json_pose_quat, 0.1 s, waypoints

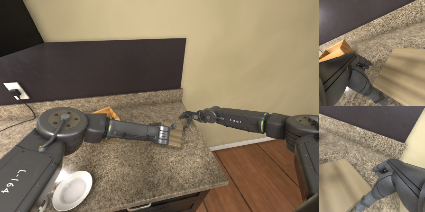R 622 -255 63, 6 45 -89, 100 3 8, 80, tips 13 -7 104, 18 85 106, 3 85 105, -10 86 102, -23 82 89. L 561 -71 63, 21 -18 -96, -86 -51 -10, 80, tips 12 7 104, 18 -85 106, 3 -85 106, -10 -86 102, -24 -84 88. Camera 141 -18 583, 78 -15 -60, -19 -98 0
{"right": {"position": [0.622, -0.255, 0.063], "rotation": [0.136, -0.669, -0.706, -0.187], "gripper": 0.080, "thumb": [0.013, -0.007, 0.104], "index": [0.018, 0.085, 0.106], "middle": [0.003, 0.085, 0.105], "ring": [-0.010, 0.086, 0.102], "little": [-0.023, 0.082, 0.089]}, "left": {"position": [0.561, -0.071, 0.063], "rotation": [0.024, 0.858, -0.495, 0.138], "gripper": 0.080, "thumb": [0.012, 0.007, 0.104], "index": [0.018, -0.085, 0.106], "middle": [0.003, -0.085, 0.106], "ring": [-0.010, -0.086, 0.102], "little": [-0.024, -0.084, 0.088]}}

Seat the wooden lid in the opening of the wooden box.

{"right": {"position": [0.622, -0.254, 0.055], "thumb": [0.013, -0.007, 0.105], "little": [-0.024, 0.085, 0.087]}, "left": {"position": [0.561, -0.071, 0.055], "rotation": [0.023, 0.858, -0.495, 0.136], "thumb": [0.013, 0.007, 0.104], "middle": [0.003, -0.086, 0.106], "little": [-0.023, -0.085, 0.087]}}
